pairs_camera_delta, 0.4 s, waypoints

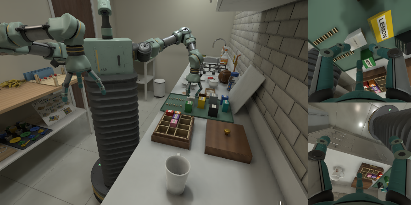R -293 -45 650, -1 90 44, 49 -38 79, 142, tips 0 -82 146, 71 41 146, -71 41 146. L 263 -63 1106, -2 90 44, 96 14 -25, 52, tips 0 34 146, 29 -17 146, -29 -17 147. Base. Camera 533, 1 -90 -44

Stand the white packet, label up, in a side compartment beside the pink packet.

R: position x=+1 y=+0 z=+0 rotation rx=+0.1 ry=+0.1 rz=+0.4 grip=-1 thumb thumb_x=+0 thumb_y=+0 thumb_z=+0 index index_x=+0 index_y=+0 index_z=+0 middle middle_x=+0 middle_y=+0 middle_z=+0 | L: position x=+9 y=+0 z=+20 rotation rx=-0.1 ry=+1.1 rz=+0.2 grip=-1 thumb thumb_x=+0 thumb_y=+0 thumb_z=+0 index index_x=+0 index_y=+0 index_z=+0 middle middle_x=-1 middle_y=+0 middle_z=+0 | base forward=+0 left=+0 turn_left=+0.0
